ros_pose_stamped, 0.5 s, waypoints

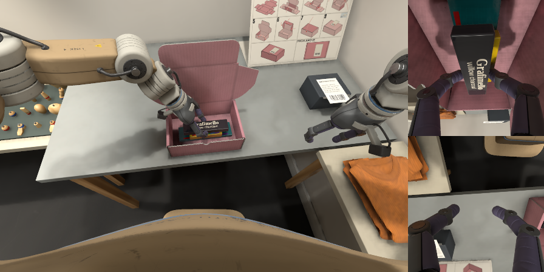R 314 -308 156, 11 0 -99, -1 100 0, 50, tips 0 -34 146, 0 33 146. L 419 -1 54, 5 -46 -88, 99 12 0, 34, tips 0 25 146, 0 -25 146. Base. Head 0 60. Camera 88 -1 564, 50 0 -87, 0 -100 0
right_pose: {position: {x: 0.3138, y: -0.3078, z: 0.1561}, orientation: {x: -0.004, y: 0.999, z: 0.000, w: 0.053}}
right_gripper: {position: 0.0502}
right_thumb: {thumb_x: 0.0000, thumb_y: -0.0337, thumb_z: 0.1461}
right_index: {index_x: 0.0000, index_y: 0.0331, index_z: 0.1465}
left_pose: {position: {x: 0.4194, y: -0.0007, z: 0.0540}, orientation: {x: 0.644, y: 0.726, z: -0.160, w: 0.180}}
left_gripper: {position: 0.0343}
left_thumb: {thumb_x: 0.0000, thumb_y: 0.0254, thumb_z: 0.1458}
left_index: {index_x: 0.0000, index_y: -0.0255, index_z: 0.1464}
base: {forward: 0.0000, left: 0.0000, turn_left: 0.000}
head: {pan: 0.000, tilt: 1.046}

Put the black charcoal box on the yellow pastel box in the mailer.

right_pose: {position: {x: 0.3139, y: -0.3079, z: 0.1559}, orientation: {x: -0.004, y: 0.999, z: 0.000, w: 0.053}}
right_thumb: {thumb_x: 0.0000, thumb_y: -0.0340, thumb_z: 0.1459}
right_index: {index_x: 0.0000, index_y: 0.0335, index_z: 0.1463}
left_pose: {position: {x: 0.4200, y: 0.0001, z: 0.0543}, orientation: {x: 0.644, y: 0.726, z: -0.160, w: 0.181}}
left_gripper: {position: 0.0367}
left_thumb: {thumb_x: 0.0000, thumb_y: 0.0275, thumb_z: 0.1457}
left_index: {index_x: 0.0000, index_y: -0.0279, index_z: 0.1464}
head: {pan: 0.000, tilt: 1.044}
